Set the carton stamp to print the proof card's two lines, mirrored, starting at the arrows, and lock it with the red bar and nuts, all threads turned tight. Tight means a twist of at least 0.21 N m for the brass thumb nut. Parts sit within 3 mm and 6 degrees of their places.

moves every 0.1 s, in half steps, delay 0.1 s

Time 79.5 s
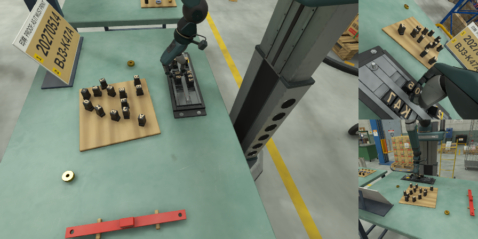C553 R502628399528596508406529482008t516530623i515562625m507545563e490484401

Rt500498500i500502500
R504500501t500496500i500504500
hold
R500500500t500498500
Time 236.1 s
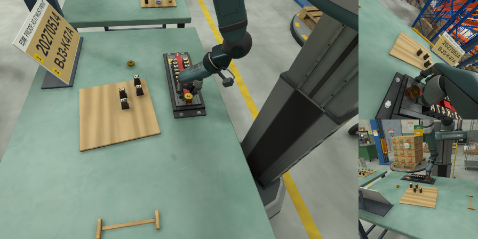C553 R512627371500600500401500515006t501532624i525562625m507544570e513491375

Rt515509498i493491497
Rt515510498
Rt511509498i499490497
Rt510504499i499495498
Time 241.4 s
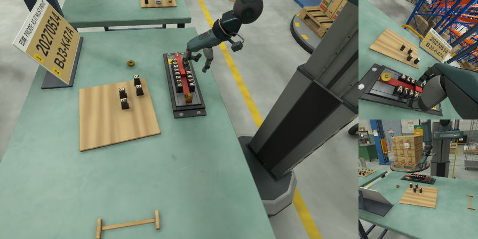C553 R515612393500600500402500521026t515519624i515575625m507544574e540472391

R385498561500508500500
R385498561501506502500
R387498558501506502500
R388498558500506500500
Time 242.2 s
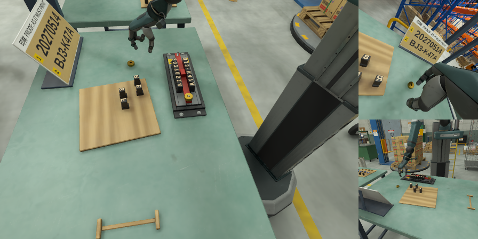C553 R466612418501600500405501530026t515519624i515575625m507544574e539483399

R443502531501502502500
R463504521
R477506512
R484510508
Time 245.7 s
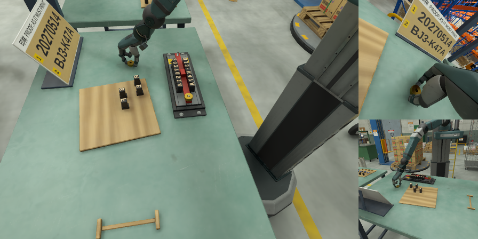C553 R453635425500600500405500531014t515528625i515569625m507544574e539519401

R500498500m500500497
R502478499t501511497i502488497m500500497
R500450500m500500497
R498416501i501490498m500500497
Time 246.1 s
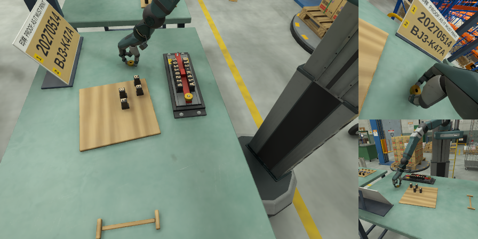C553 R453634425500600500405500531012t515528624i516567625m507544571e539517401

R507398502500502500500m500500497
R543412509500504500500
R585442516500508500500i501489497m500500497
R610470521499510498500
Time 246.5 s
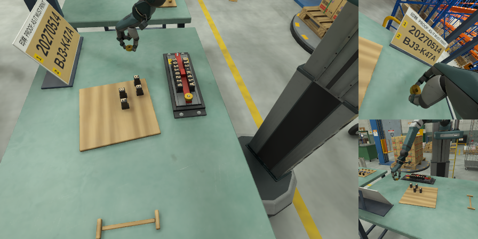C553 R456615426499600500405499532012t515529624i516568626m507544567e538494402

R619490522499512498500m500500497
R619500524499512498500
R615502523499512498500
R600502522499512498500m500501498
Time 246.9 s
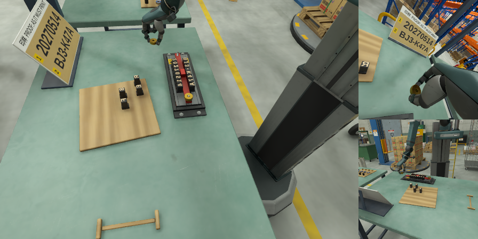C553 R481611430499600500408499540012t515529624i515568625m507544564e543479407

R580502518499510498500
R554504512499506498500
R536506507500504500500
R525508506500504500500
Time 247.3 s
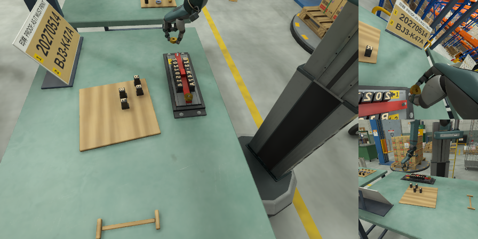C553 R498612433500600500412500547012t515529624i515568625m507545562e547474412

R517512507
R509518503
R503520501
R500520500
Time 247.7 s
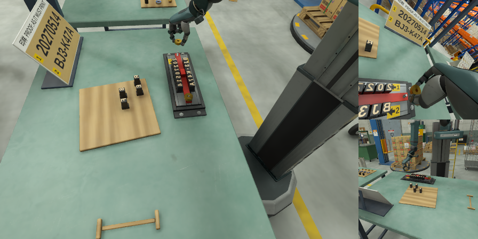C553 R502615434500600500412500548012t515529624i515568625m507545562e547476414

R500520500
R500520500
R500518500
R500510500
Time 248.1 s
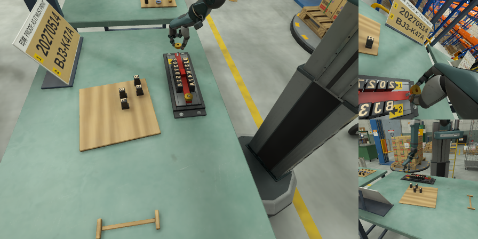C553 R502619434500600500412500548012t515529624i515568625m507545562e546481415

hold
hold
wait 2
R499502498
R499506498
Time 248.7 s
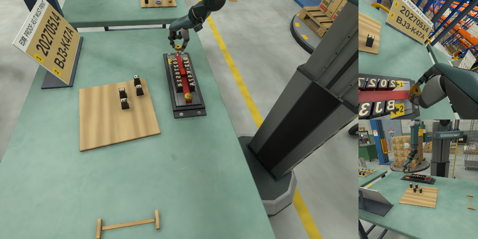C553 R502621434500600500412500548012t515529624i515568625m507545562e546482415

R499510496
R499510498
R500510500
R500510500
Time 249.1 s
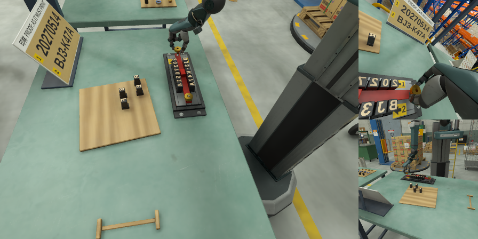C553 R502623434500600500412500548012t515529624i515568625m507545562e545484415

R500510500
R500510500
R500510500
R500508500t502510498
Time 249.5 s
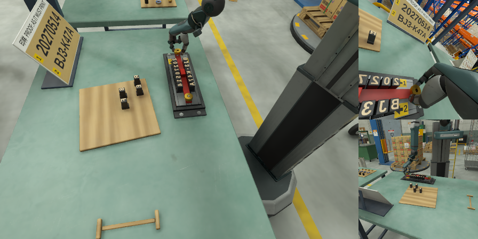C553 R502625434500600500412500548012t515529624i515568625m507545562e545486415

R500506500
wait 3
R500504500
hold
R500504500
hold
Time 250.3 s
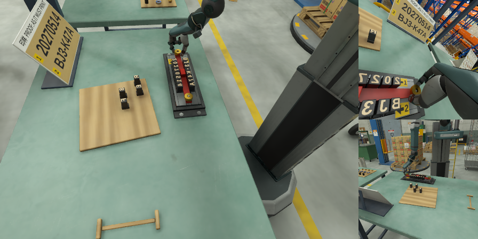C553 R502626434500600500412500548014t515527625i515568625m507545562e544487415

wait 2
Rt501506499i500495499
Rt499500500i500499500
R500502500t500498500i500502500
Rt500496500i500504500
R500498500i500504500
R500494500
Rt500497500i500501500m500499505
R499498496500498500500m500498507
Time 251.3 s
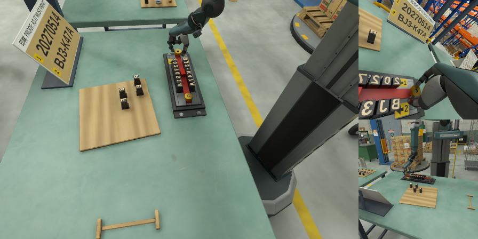C553 R502625434500600500412500548020t515524625i515572625m507545562e545487415

R490500482500496500500m500498508
R482500470500492500500m499500506
R476500478m499501505
R479500492500496500500
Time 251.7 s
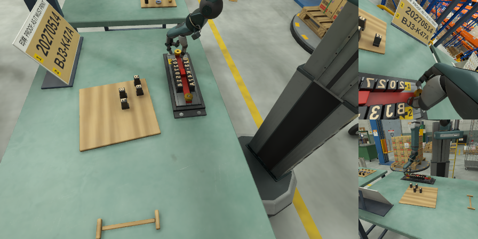C553 R499625430500600500411500545021t515522625i515572625m506543571e543487413

R509500501500500500500
R541500503500504500500m500500501
R554500516500510500500
R548500531500512500500
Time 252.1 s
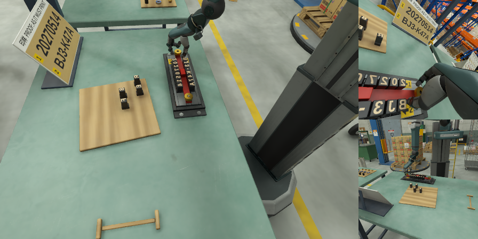C553 R503625430500600500411500546022t515521625i515573625m506544574e544486413

R531502538499510498500
R512502536499508498500i500489499
R480500521500502500500i500490499
R451500505500496500500i500497500
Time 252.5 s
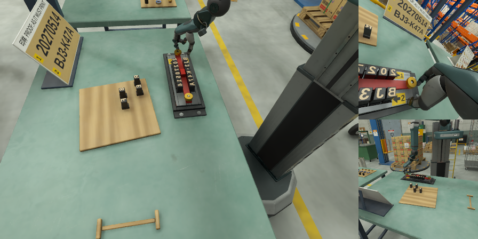C553 R507626437500600500414500552021t515521625i515572625m506543574e546486418

R445500486500492500500i500500501
R451500472500488500500
R471498463500490500500t503504499i500501500
R493500465501494502500t505511499
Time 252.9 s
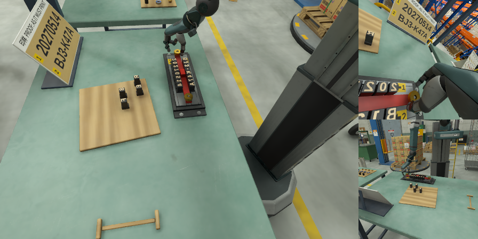C553 R497626433501600500411501546030t512513625i515572626m506543574e544488414

R522502478t504510499
R549500495500504500500t501503500
R557498515500510500500
R550500530500512500500t499498500
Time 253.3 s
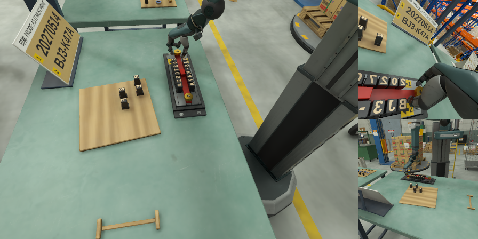C553 R503625430500600500411500546020t516523624i516573626m506543574e544486413

R531502536499510498500
R509502535499508498500i499488499
R478500524500502500500i500489499
R454500507500496500500i500496499
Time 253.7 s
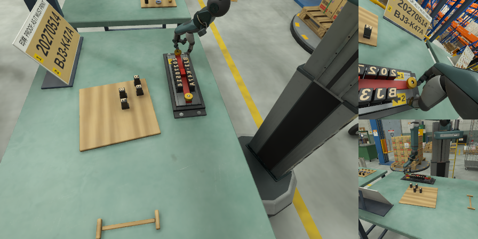C553 R507626437500600500414500552021t516522624i515572625m506543574e546486418

R444500485499490498500i500501500
R450500470500488500500
R472498465501490502500t503504500
R493500466501494502500t505510500
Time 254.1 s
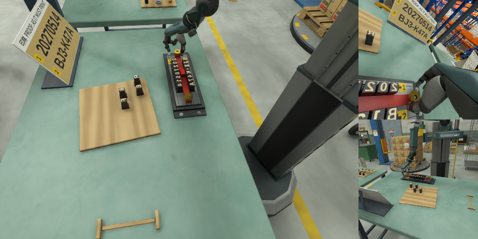C553 R497626433500600500411500546029t512513625i515572625m506543574e544488414

R522502478t503510499
R549500495500504500500t501504500
R556498515500510500500t499500500
R549500528500512500500t499498500
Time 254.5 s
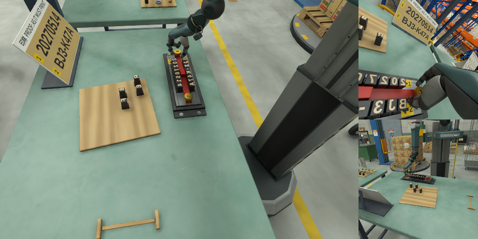C553 R503626430500600500411500546020t516524624i515573625m506543574e544486413

R531502536499510498500i499495499
R510502537499508498500t500499500i500488499
R478500524500502500500i501489499
R453500505500496500500i501496500
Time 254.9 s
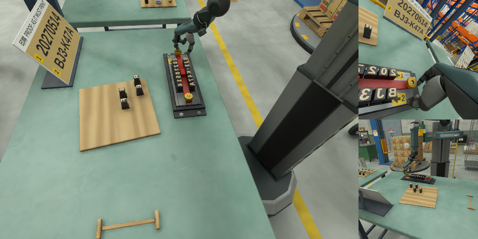C553 R507626437500600500414500552021t515522624i515572625m506543574e546486418

R444500485500490500500i500500501
R450500470500488500500i500502500
R472498465500490500500
R489500466501494502500t505510500
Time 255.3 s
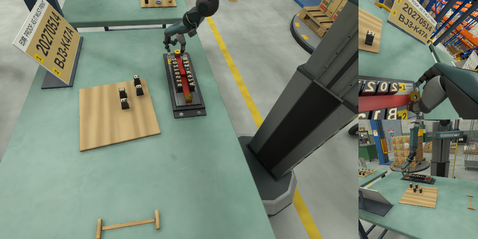C553 R497626433501600500411501546029t512513625i515571625m506543574e544488414

R499502477t503510499
Rt501503500
R502498499500500500500
Rt499498500
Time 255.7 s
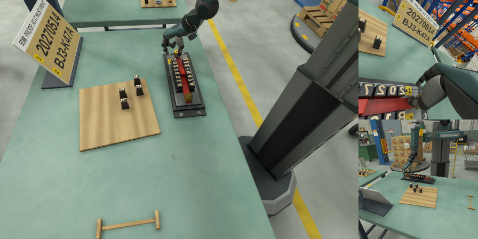C553 R497626430500600500410500544019t516523624i516572625m506543574e543488411

R502500499
R525500498500502500500
R547500503500504500500
R554500518500508500500
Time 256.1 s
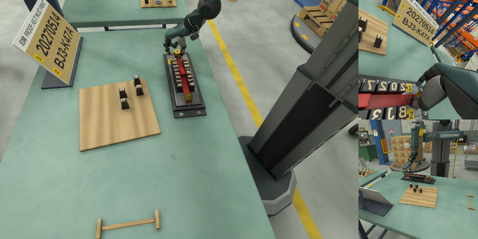C553 R500626430500600500411500545021t515522624i516572625m506543574e543487412

R548500531500512500500
R531502538499510498500i499495500
R512502536499508498500i499489499
R480500521500502500500i500490499
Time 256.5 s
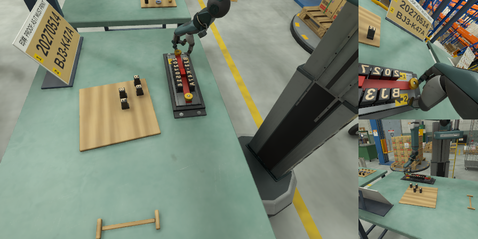C553 R508626436500600500414500551023t515522624i515576626m506543574e546486417

R451500505500496500500i500497500
R443500485500492500500i500500501
R452500469500490500500i500501500
R471498463500490500500
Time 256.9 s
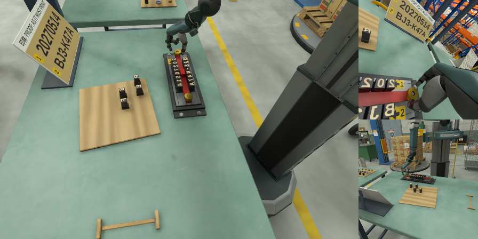C553 R499626435500600500412500548028t511515624i515571626m506543574e545488416

R493500466500492500500t506510500
R523500480501498502500t504510499
R549500495501504502500t501503500
R555500514500508500500t499500500
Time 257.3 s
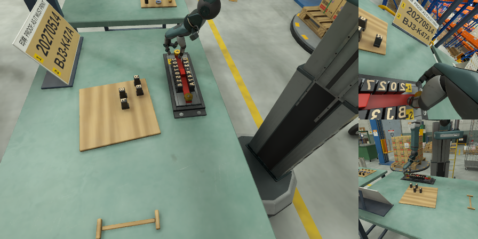C553 R500626430500600500411500545019t516523624i515571625m506543574e543487412

R549500528500512500500t499498500
R531502538499512498500
R510502537499508498500i500488499
R480500523500502500500i501489499
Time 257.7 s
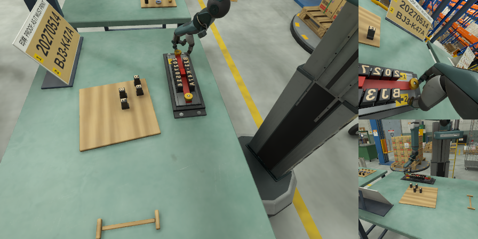C553 R507626436500600500414500551023t515522624i515576625m506543574e546486417

R453500505500496500500i500497500
R444500485499490498500i500501500
R450500470500488500500
R472498465501490502500t503504500
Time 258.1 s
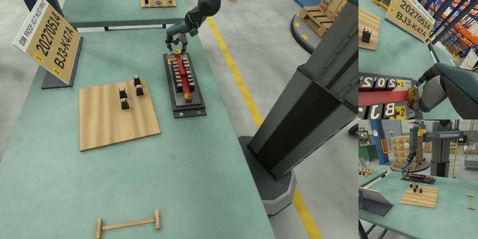C553 R499626435501600500412501547027t511515624i515571625m506543574e545488416

R493500466501494502500t505510500
R522500478t503509500
R549500495500504500500t501503500
R556500515500510500500t499500500
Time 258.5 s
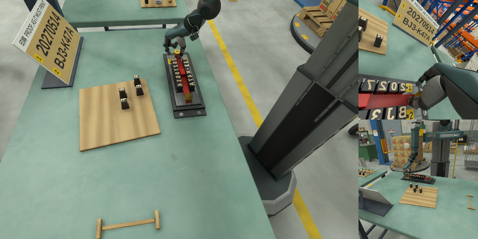C553 R500626430500600500410500544019t516523624i516572625m506543574e543487412

R550500530500512500500t499498500
R531502538499510498500i499495500
R510502537499508498500i499488500
R480500521500502500500i500489499
